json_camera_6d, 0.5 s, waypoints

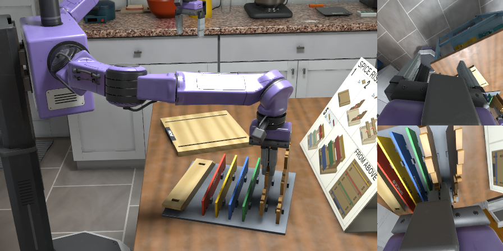R 199 108 1197, 2 91 41, 96 9 -26, 8. L 6 -365 1880, 2 91 42, 78 24 -58, 94. Base. Camera 689, -2 -91 -41
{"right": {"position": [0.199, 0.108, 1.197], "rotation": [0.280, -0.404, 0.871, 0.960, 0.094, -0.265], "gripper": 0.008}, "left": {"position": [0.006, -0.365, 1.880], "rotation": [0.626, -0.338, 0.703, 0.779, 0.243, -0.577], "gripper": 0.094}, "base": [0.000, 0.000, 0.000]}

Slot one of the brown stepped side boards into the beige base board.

{"right": {"position": [0.195, 0.075, 1.189], "rotation": [0.279, -0.403, 0.872, 0.960, 0.094, -0.264], "gripper": 0.000}, "left": {"position": [0.005, -0.366, 1.881], "rotation": [0.626, -0.338, 0.703, 0.779, 0.243, -0.578], "gripper": 0.094}, "base": [0.000, 0.000, 0.000]}
